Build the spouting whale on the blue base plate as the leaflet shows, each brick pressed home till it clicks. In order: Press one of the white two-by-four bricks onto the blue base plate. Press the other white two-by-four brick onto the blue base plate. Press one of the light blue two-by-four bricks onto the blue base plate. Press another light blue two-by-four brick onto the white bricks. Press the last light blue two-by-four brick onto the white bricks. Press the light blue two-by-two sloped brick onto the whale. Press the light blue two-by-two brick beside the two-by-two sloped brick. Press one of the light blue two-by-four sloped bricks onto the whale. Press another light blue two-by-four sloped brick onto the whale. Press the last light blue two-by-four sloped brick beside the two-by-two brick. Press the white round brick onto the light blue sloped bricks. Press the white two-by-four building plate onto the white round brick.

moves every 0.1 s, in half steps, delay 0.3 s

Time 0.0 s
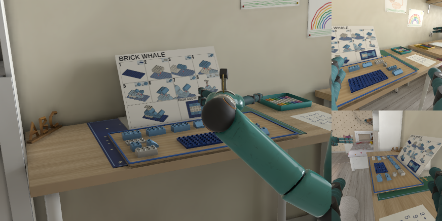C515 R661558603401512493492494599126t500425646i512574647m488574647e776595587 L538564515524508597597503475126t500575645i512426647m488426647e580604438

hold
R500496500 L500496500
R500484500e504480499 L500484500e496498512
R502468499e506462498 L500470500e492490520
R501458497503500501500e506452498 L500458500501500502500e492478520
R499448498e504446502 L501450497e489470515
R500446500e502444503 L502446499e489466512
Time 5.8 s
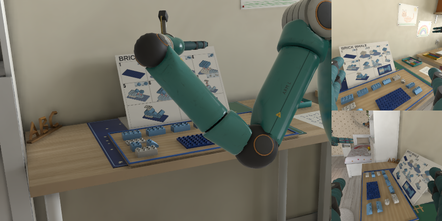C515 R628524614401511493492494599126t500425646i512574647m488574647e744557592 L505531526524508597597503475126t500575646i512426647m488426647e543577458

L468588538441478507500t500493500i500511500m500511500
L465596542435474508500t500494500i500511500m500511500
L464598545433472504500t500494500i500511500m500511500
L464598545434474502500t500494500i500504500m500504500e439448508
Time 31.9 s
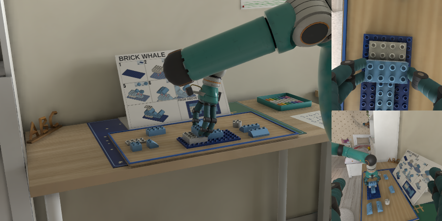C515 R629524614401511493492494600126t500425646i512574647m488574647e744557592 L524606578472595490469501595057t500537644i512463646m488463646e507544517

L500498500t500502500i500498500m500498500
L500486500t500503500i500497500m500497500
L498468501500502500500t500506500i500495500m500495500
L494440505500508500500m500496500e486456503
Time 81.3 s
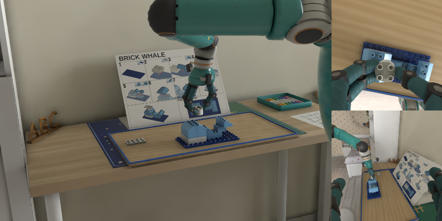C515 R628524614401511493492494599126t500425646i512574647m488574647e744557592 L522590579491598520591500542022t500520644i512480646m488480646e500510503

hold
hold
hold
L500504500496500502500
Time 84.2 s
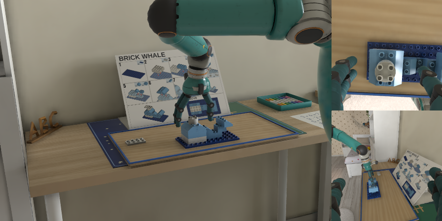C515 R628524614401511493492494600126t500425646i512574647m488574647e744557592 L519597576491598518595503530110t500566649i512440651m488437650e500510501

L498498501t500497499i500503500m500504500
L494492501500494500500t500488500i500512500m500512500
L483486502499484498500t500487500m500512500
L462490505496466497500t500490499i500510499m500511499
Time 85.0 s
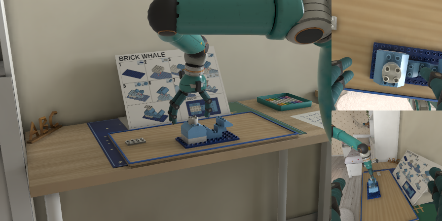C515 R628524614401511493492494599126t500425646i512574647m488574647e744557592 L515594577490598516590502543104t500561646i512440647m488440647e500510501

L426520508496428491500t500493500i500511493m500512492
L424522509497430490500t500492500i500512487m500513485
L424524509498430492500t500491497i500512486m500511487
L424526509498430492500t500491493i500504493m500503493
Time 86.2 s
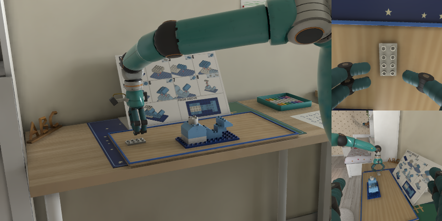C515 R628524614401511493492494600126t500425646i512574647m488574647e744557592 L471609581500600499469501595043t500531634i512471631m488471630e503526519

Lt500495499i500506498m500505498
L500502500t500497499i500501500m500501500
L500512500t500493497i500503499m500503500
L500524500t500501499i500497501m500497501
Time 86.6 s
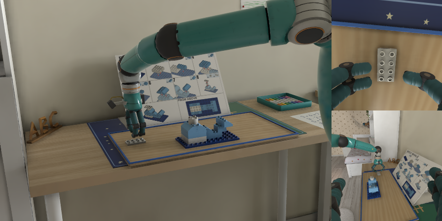C515 R628524614401511493492494599126t500425646i512574647m488574647e744557592 L470610581501600499465501594042t500531631i512472631m488472630e504527520

L500530500t500503500
L500528500
L500524500
L500516500i500499500
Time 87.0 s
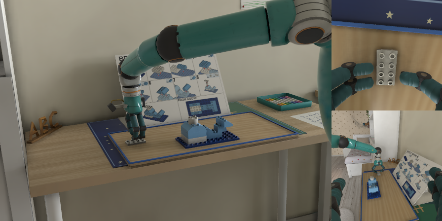C515 R628524614401511493492494599126t500425646i512574647m488574647e744557592 L470614582500600499465501594037t500527629i512473630m488474630e504529521

hold
L500502500
Lt500494500i500504500m500504500
Li500505500m500505500
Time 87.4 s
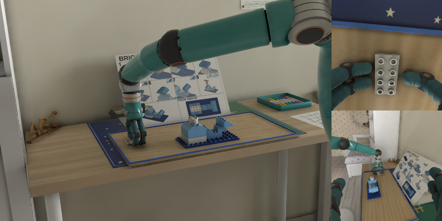C515 R628524614401511493492494599126t500425646i512574647m488574647e744557592 L470618581500600499465501594042t500530629i512472630m488472630e505532522

hold
Lt500497500i500505500m500505500
Li500504500m500504500
Li500504500m500504500
Lt500502500i500500501m500500501
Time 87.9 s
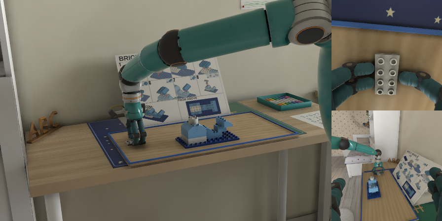C515 R628524614401511493492494599126t500425646i512574647m488574647e744557592 L470618581500600499465501594032t500525629i512476630m488476630e505532522

Lt500499499i500501499m500502499
Lt500495497i500503498m500504498
Lt500493497i500505498m500505498
hold
L500496500t500493498i500506498m500506498
L500488500i500506499
L506480499t500492498
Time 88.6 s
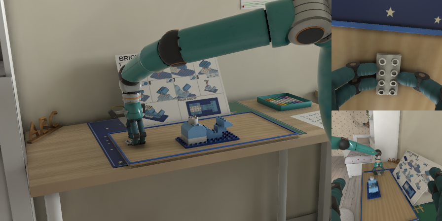C515 R628524614401511493492494599126t500425646i512574647m488574647e744557592 L470618581500600499465501594027t500523628i512480629m488480630e505532522

L515472499t500492497m500506498
L538460497i500507498m500507498e485460470
L562448494500502500500
L580442490
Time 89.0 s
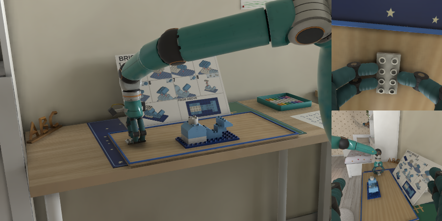C515 R628524614401511493492494599126t500425646i512574647m488574647e744557592 L471615581500600499465501594025t500523629i512480630m488480630e504529520

L589440490500502500500
L593442490499504498500
L596442491
L596446491499502498500
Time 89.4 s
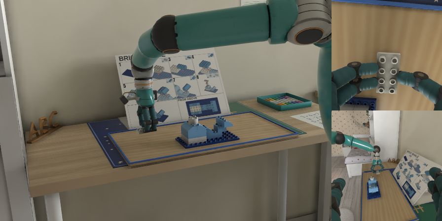C515 R628524614401511493492494599126t500425646i512574647m488574647e744557592 L485604580499600499466501594025t500523630i512481631m488481630e501518511

L595454489499502498500
L587476490499504498500
L572498493
L543516497
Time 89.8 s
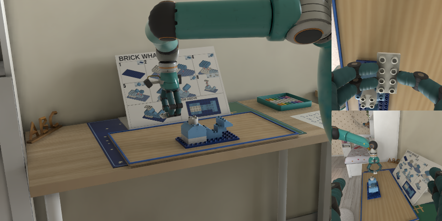C515 R628524614401511493492494599126t500425646i512574647m488574647e744557592 L503593578500600499468500595025t500523630i512481631m488481630e500513507

L517524498
L504516500
hold
hold
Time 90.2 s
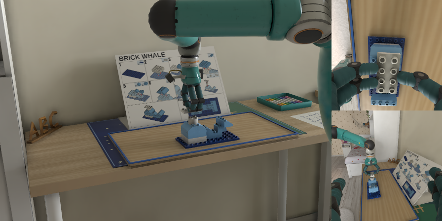C515 R628524614401511493492494599126t500425646i512574647m488574647e744557592 L518591577500600499470501595025t500523630i512481631m488481630e500512507

L500504500496500502500
L501508497493500504500
L502510499
L502510499
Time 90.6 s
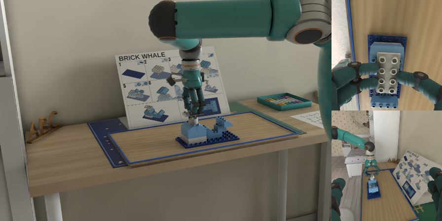C515 R628524614401511493492494599126t500425646i512574647m488574647e744557592 L518593577500600499470501595025t500523630i512481631m488481630e500513507

L500512500
L499514498
L501516497
L501520497498500501500
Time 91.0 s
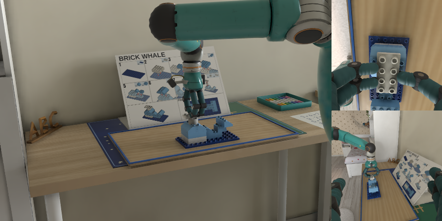C515 R628524614401511493492494599126t500425646i512574647m488574647e744557592 L518595576499600496470503595025t500523630i512481631m488481631e501514509

L501516497
hold
hold
L499506498500500500500t500494498i500505498m500505499
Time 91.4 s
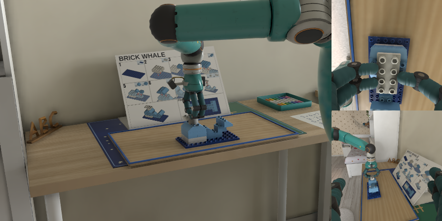C515 R628524614401511493492494599126t500425646i512574647m488574647e744557592 L518596576498600496470503595025t500523629i512481630m488481630e501515510

L500500500t500498500i500502500m500502500
L500498500t500501500i500499500m500499500
Lt500502500i500498500m500498500
Lt500504500i500496500m500496500
L500498500t500508500i500491500m500492500
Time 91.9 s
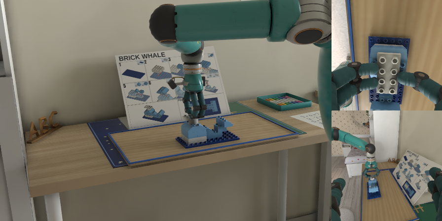C515 R628524614401511493492494600126t500425646i512574647m488574647e744557592 L518596576498600496470503595026t500523629i512481631m488481630e501515510

L500490500t500506500i500491500m500492500
L500476500501500502500t500501500i500497500m500497500
L503456496504500504500t500505503i500492504m500491505e499468485
L507438492511500508500t500508509i500485515m500484516
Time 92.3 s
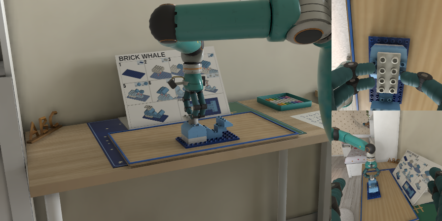C515 R628524614401511493492494599126t500425646i512574647m488574647e744557592 L519596576498600496470503595037t500529629i512475631m488475630e501515510

L513426482522500518500t500516516i500487514m500487514
L517424476532500524500
L519430475536500527500i500496503m500496503
L518444478532500524500t500504502
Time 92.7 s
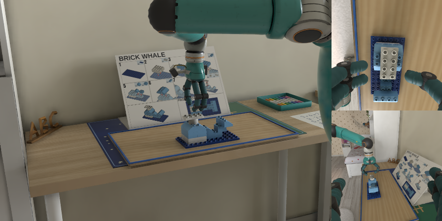C515 R628524614401511493492494599126t500425646i512574647m488574647e744557592 L520583575490599505470492595064t500539639i512459643m488458644e500507503

L514462484524500517500t500500499
L508478489514500511500
L503490496
hold
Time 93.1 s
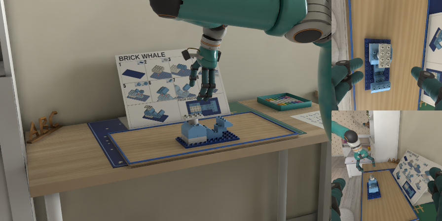C515 R628524614401511493492494599126t500425646i512574647m488574647e744557592 L523571571474593527473467590076t500548646i512455646m488455646e502499493

hold
hold
hold
hold
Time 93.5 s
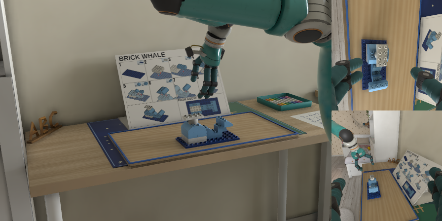C515 R628524614401511493492494599126t500425646i512574647m488574647e744557592 L523568570471591531474462589075t500547645i512455646m488454647e502497490

hold
hold
hold
hold
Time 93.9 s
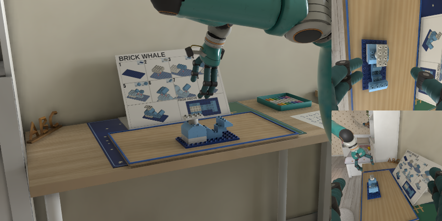C515 R628524614401511493492494599126t500425646i512574647m488574647e744557592 L523569570471591530474462589075t500547645i512455646m488454647e502497490

hold
hold
hold
hold
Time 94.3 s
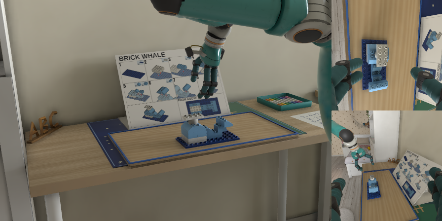C515 R628524614401511493492494599126t500425646i512574647m488574647e744557592 L523569570471591530474462589075t500547645i512455646m488454647e502497490

done
